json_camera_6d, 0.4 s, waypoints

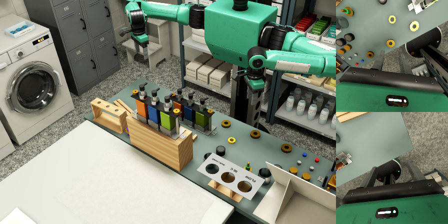R -142 -315 1814, 7 76 64, -54 -51 67, 80. L 364 -56 1462, 7 76 65, -17 -63 76, 38. Base. Camera 1162, -7 -76 -65
{"right": {"position": [-0.142, -0.315, 1.814], "rotation": [-0.839, 0.391, -0.377, -0.539, -0.514, 0.667], "gripper": 0.080}, "left": {"position": [0.364, -0.056, 1.462], "rotation": [-0.982, 0.164, -0.089, -0.174, -0.632, 0.755], "gripper": 0.038}, "base": [0.000, 0.000, 0.000]}

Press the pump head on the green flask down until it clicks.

{"right": {"position": [-0.142, -0.314, 1.815], "rotation": [-0.839, 0.391, -0.377, -0.539, -0.513, 0.667], "gripper": 0.080}, "left": {"position": [0.213, -0.084, 1.513], "rotation": [-0.983, 0.162, -0.091, -0.174, -0.632, 0.755], "gripper": 0.038}, "base": [0.000, 0.000, 0.000]}
